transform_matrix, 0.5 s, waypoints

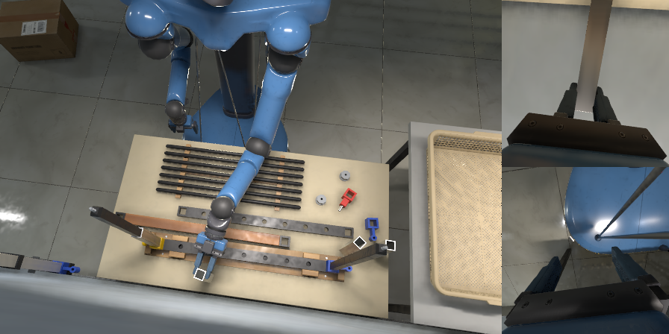R 141 -210 483, -7 0 -100, -8 100 0, 94. L 776 31 794, 92 -19 -35, 21 98 0, 32. Base. Camera 820 217 2010, -33 -6 -94, -13 99 -2
right matrix: -0.995 -0.078 -0.068 0.141 -0.078 0.997 -0.001 -0.210 0.067 0.005 -0.998 0.483; gripper: 0.094
left matrix: -0.342 0.205 0.917 0.776 0.074 0.979 -0.191 0.031 -0.937 0.003 -0.350 0.794; gripper: 0.032
base: 0.000 0.000 0.000

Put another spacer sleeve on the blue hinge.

right matrix: -0.995 -0.078 -0.067 0.141 -0.078 0.997 -0.001 -0.210 0.067 0.004 -0.998 0.484
left matrix: -0.344 0.308 0.887 0.752 0.257 0.939 -0.226 0.058 -0.903 0.151 -0.402 0.884; gripper: 0.000
